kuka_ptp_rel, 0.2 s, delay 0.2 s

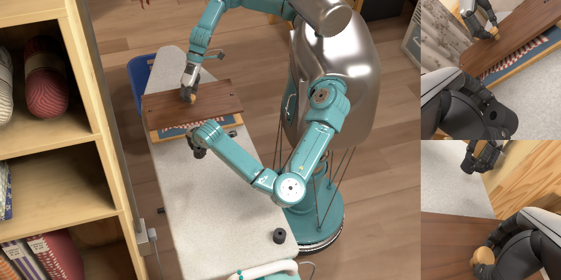R joints 98 30 -94 101 82 -49 14, 502 -14 991, 0 2 -100, 50 87 2, 22, tips 15 28 124, 21 66 125, 3 63 125. L joints 55 57 -39 109 87 -75 -20, 475 239 988, -1 0 -100, -50 87 0, 29, tips 16 -22 124, 22 -68 126, 4 -65 125. Torso joints 303. Base. Camera 439 1228 2224, 0 -64 -77, -100 1 -1

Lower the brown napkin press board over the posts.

R: PTP_REL {A1 -2.04, A2 -0.17, A3 -0.77, A4 -0.30, A5 -2.55, A6 1.57, A7 0.47}
R: GRIP(7.7)
L: PTP_REL {A1 -0.04, A2 0.07, A3 0.03, A4 0.08, A5 0.02, A6 0.03, A7 0.02}
L: GRIP(14.3)
